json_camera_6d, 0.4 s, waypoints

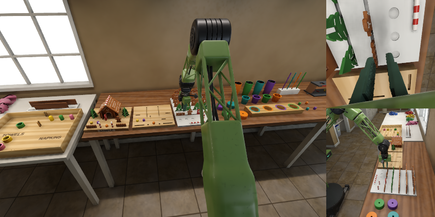R 155 12 1142, 0 81 59, 23 58 -78, 22. Base. Camera 757, 0 -80 -60
{"arm": {"position": [0.155, 0.012, 1.142], "rotation": [0.972, -0.137, 0.190, 0.235, 0.577, -0.782], "gripper": 0.022}, "base": [0.000, 0.000, 0.000]}

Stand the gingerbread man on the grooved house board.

{"arm": {"position": [0.212, 0.000, 1.163], "rotation": [0.994, -0.064, 0.087, 0.108, 0.595, -0.796], "gripper": 0.022}, "base": [0.000, 0.000, 0.000]}
